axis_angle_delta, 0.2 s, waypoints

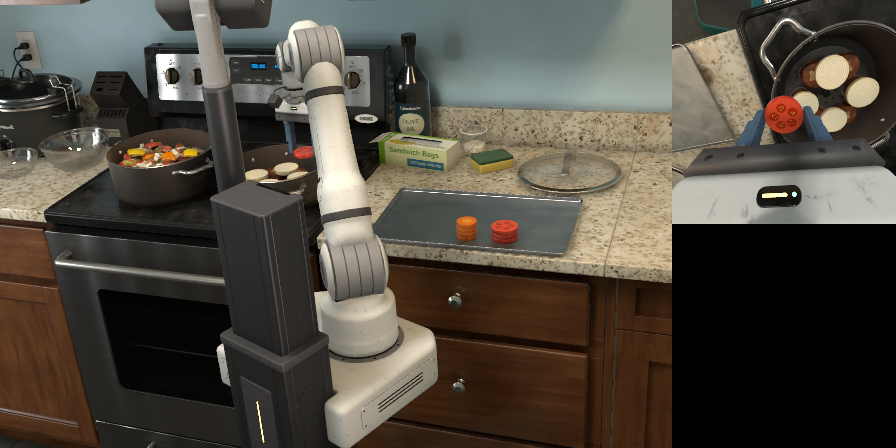R 372 447 156, 0 -1 -100, -26 97 -1, 55. Base. Camera -996 -1084 923, 62 66 -43, 69 -71 -10

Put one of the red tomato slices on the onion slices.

position: -1.2 5.4 -0.4; rotation: 0.98 0.18 0.09 0.3; gripper: 5.5
base: 0.0 0.0 0.0
